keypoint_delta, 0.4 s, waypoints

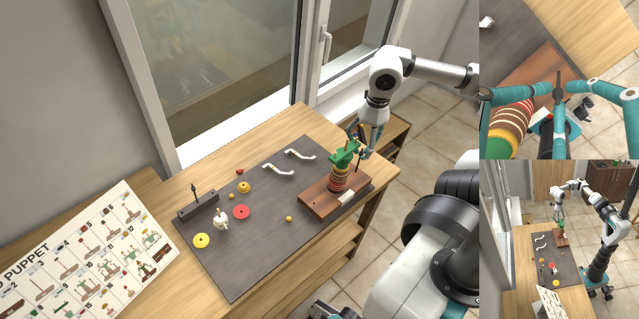R 336 802 684, 0 100 -3, 84 -2 -54, 18, tips 0 -15 199, 14 8 199, -13 8 199. Base. Camera 950, -5 76 65, 100 7 0

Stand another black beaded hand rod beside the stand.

R482398497497500503504500498t500500500i500500500m499500500
